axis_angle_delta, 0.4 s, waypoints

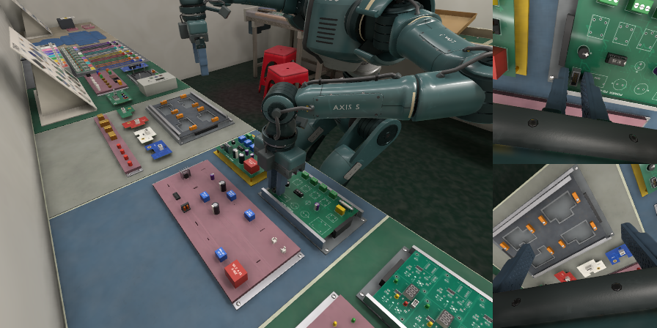R 485 -22 205, 0 0 -100, 0 100 0, 110. L 397 372 35, 1 0 -100, -34 94 -1, 17. Base. Camera 572 768 454, -20 -75 -63, -96 29 -4

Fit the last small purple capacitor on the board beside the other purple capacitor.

right position: 0.0 0.0 0.0
left position: 0.4 -0.3 1.8; rotation: 0.00 0.02 -1.00 3.0
